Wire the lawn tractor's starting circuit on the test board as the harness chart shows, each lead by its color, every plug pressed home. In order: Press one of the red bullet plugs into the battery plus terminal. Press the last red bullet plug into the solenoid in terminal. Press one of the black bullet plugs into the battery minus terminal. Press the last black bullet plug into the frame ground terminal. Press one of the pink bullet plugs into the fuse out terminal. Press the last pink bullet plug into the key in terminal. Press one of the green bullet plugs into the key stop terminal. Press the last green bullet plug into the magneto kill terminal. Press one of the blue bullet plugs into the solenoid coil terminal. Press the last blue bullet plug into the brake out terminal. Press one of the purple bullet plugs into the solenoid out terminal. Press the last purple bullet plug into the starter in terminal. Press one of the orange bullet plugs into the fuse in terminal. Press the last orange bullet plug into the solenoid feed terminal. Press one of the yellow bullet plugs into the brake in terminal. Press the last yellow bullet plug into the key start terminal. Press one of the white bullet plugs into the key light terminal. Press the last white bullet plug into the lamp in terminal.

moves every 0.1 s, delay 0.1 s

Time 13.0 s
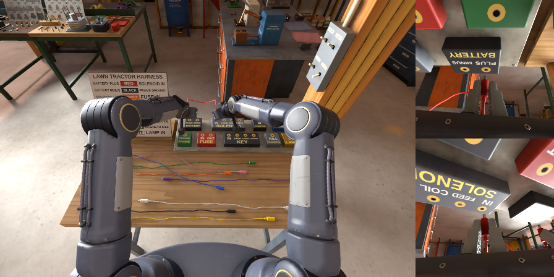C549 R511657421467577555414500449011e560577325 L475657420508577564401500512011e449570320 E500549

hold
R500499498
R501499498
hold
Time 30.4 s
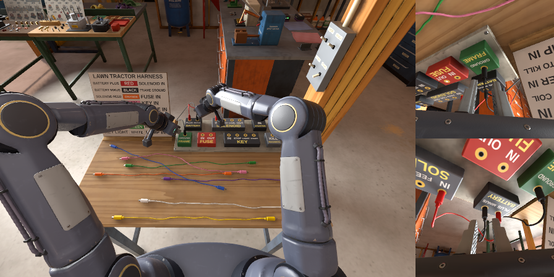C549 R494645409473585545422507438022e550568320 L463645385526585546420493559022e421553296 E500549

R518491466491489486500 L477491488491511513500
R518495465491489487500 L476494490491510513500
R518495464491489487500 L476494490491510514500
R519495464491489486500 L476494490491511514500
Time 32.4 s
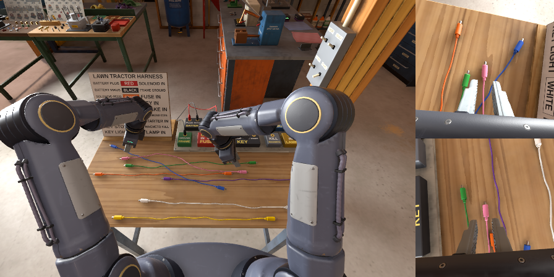C549 R531657352547588499496501400022e548556310 L413657368454588495489500599022e424561307 E500549

hold
L501499499
R502501499500500498500 L499502499500500502500
R505506499499500495500 L496506499499499505500
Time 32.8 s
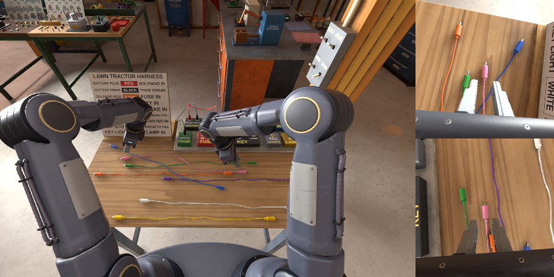C549 R531657352548588498496500400022e547557310 L413657368453588495489500599022e424561308 E500549

R508512499499500491500 L492511499499499509500
R512517498500500487500 L489516498499499513500
R513518498500500485500 L488519497499500515500
R513519498499500484500 L487519497498500516500
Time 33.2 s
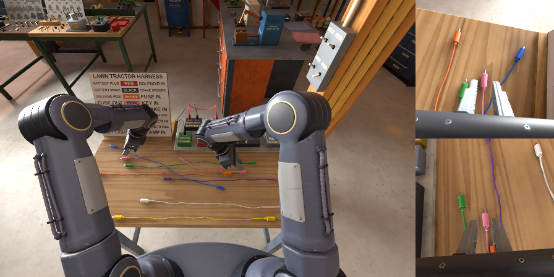C549 R535664351563578497496500400022e539563315 L408664367438578493488500599022e430566314 E500549

R511518499499499486500 L489518498498499514500
R507517499500499489500 L494517499499499511500e510521517
R503515498500500492500 L498514499500500508500
R501511499500500495500 L499510499500500505500
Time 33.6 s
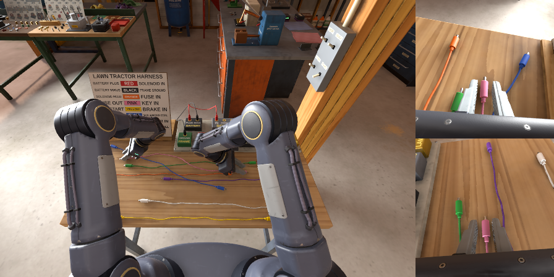C549 R538672351575566497496500400022e530572319 L405672367426566490487500599022e434575321 E500549

R501506499500500498500 L500506499500500503500
hold
R501500499500500500500
hold
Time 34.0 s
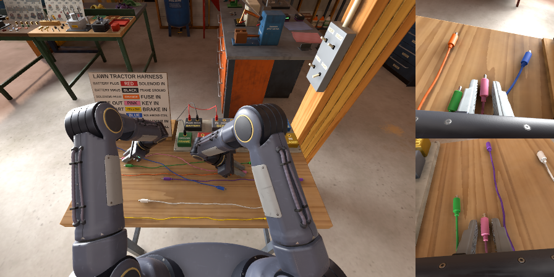C549 R539674351577564497496500400022e529574320 L405674367424564490487500599022e436577323 E500549

hold
R500499499500500500478 L501499499500500500478
hold
hold
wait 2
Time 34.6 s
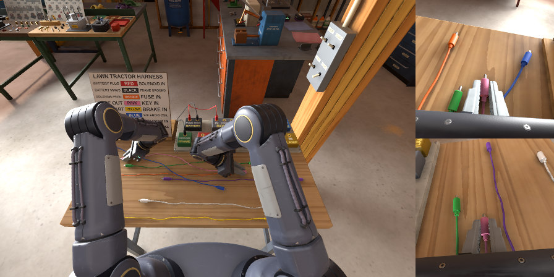C549 R538673351577564497496500400012e529574320 L405674367424564490487500599012e436577323 E500549

hold
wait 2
R501494499501501502500 L501493499501499498500
R501486500502502504500 L502486499503498496500
R500477501504504508500 L507477500505496493500
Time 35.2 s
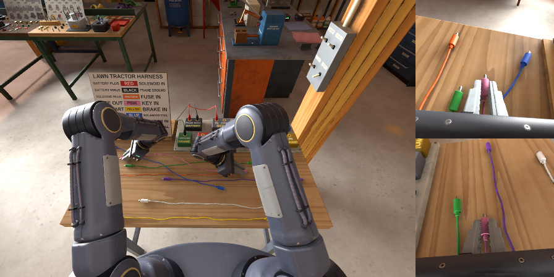C549 R539671351575566497495501400011e531571319 L405671367426567490486498599012e435574321 E500549

R499472503506505511500 L514472501507494490500
R498470506507506513500 L524469503508493488500
R497470510508507514500 L532469505509493486500
R497472511507507514500 L535470506509493486500
